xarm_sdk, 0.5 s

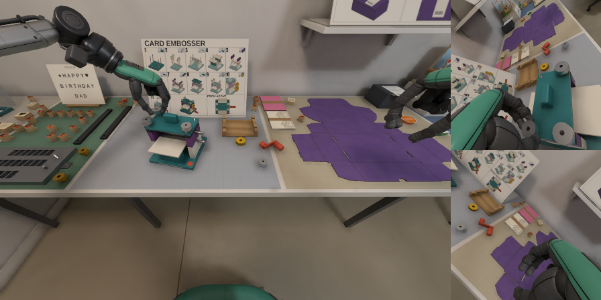R 422 -338 214, 0 0 -100, 98 20 0, 24, tips 15 27 125, 23 66 126, 6 67 126, -10 41 66, -21 39 59. L 610 210 142, 0 -1 -100, -36 93 -1, 17, tips 21 -29 124, 24 -62 126, 5 -59 124, -10 -40 60, -21 -39 55. Base. Head 0 32. Camera 199 0 388, 69 0 -72, 0 -100 0
right.set_servo_cartesian([422.0, -338.1, 213.5, -179.9, 0.1, 101.4])
right.set_gripper_position(213)
right.move_thumb(14.8, 27.2, 124.8)
right.move_index(23.5, 66.0, 125.6)
right.move_middle(6.2, 66.5, 125.8)
right.move_ring(-9.9, 40.7, 66.2)
right.move_little(-20.9, 39.0, 59.2)
left.set_servo_cartesian([609.8, 209.9, 141.8, -179.7, -0.3, -159.1])
left.set_gripper_position(147)
left.move_thumb(21.0, -29.3, 123.7)
left.move_index(23.6, -62.4, 125.9)
left.move_middle(5.2, -59.4, 124.1)
left.move_ring(-9.9, -40.1, 60.4)
left.move_little(-20.9, -39.3, 54.8)
base.move(0.0, 0.0, 0.0)
head.move(-0.1, 31.7)

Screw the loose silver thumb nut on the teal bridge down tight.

right.set_servo_cartesian([421.1, -338.3, 213.8, -179.9, 0.1, 101.4])
right.set_gripper_position(217)
right.move_thumb(14.7, 27.3, 124.8)
right.move_ring(-10.0, 40.7, 66.4)
right.move_little(-21.3, 38.9, 58.6)
left.set_servo_cartesian([608.1, 209.0, 142.4, -179.9, -0.3, -162.6])
left.set_gripper_position(8)
left.move_thumb(13.3, -58.5, 111.7)
left.move_index(20.7, -42.0, 117.9)
left.move_middle(5.5, -49.0, 118.8)
left.move_ring(-9.8, -41.5, 56.7)
left.move_little(-21.1, -40.4, 52.0)
base.move(-0.1, -0.1, 0.0)
head.move(0.0, 31.7)
